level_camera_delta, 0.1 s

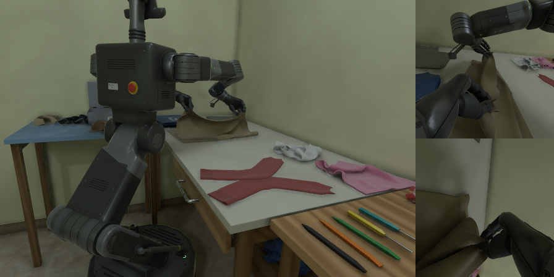R 205 231 1385, 37 59 -72, 83 14 54, 1, tips 15 36 125, 20 51 126, 5 52 125, -12 47 121, -27 49 109. L -102 196 1333, 33 69 -65, -88 -3 -48, 2, tips 15 -36 125, 22 -52 126, 5 -53 126, -13 -48 123, -28 -49 109. Base. Camera 1139, 1 26 96, 100 -4 0

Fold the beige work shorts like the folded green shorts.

R508481482500500500499t505535483i500481491m500490495r500500500l500500500 L513469476500500501498t504463482i497520490m500511495r500501499l500500500 B500500500
